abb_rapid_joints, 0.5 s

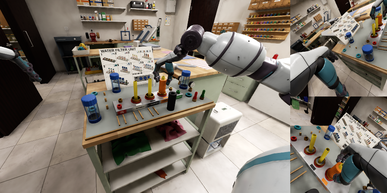R joints 9 85 47 117 80 -76 23, 621 -526 138, 1 -1 -100, 100 2 1, 46, tips 21 26 153, 34 91 155, 9 93 155. L joints 114 29 -43 95 75 -94 7, 797 49 226, 0 -1 -100, -65 76 -1, 119, tips 21 14 152, 30 -130 154, 6 -130 154. Torso joints 282. Camera 245 -59 393, 64 -56 -52, -66 -75 0
T_ROB_R: MoveAbsJ [9.1,85.3,47.4,117.0,80.5,-75.7,22.7], vmax, fine, tool0;
T_ROB_R: g_MoveTo 45.9;
T_ROB_R: Set_thumb [20.8,25.6,153.4];
T_ROB_R: Set_index [33.7,90.7,154.7];
T_ROB_R: Set_middle [8.6,93.1,154.6];
T_ROB_L: MoveAbsJ [113.8,28.6,-43.2,94.6,74.9,-93.7,6.6], vmax, fine, tool0;
T_ROB_L: g_MoveTo 119.0;
T_ROB_L: Set_thumb [21.4,13.5,151.9];
T_ROB_L: Set_index [29.9,-129.6,153.6];
T_ROB_L: Set_middle [5.8,-130.1,154.5];
Set_torso [281.6];

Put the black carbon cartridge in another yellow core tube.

T_ROB_R: MoveAbsJ [11.6,87.6,49.1,115.4,83.6,-78.9,22.5], vmax, fine, tool0;
T_ROB_R: g_MoveTo 46.5;
T_ROB_R: Set_thumb [21.0,25.5,152.8];
T_ROB_R: Set_index [33.6,91.0,154.7];
T_ROB_R: Set_middle [8.6,92.1,154.6];
